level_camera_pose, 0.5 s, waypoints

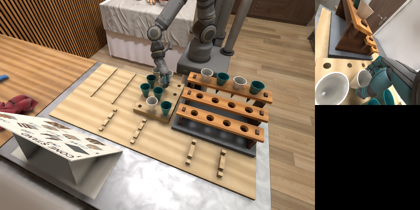R 34 523 589, 0 100 0, 30 0 -95, 49, tips 13 8 105, 18 70 106, 3 69 106. Base. Camera 636, 1 77 64, 100 -1 0
R509631397500600500530500405049t500500500i500500500m500500500 B500500500

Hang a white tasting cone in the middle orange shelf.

R509619397500600500530500405029t500501500i500491500m500496500
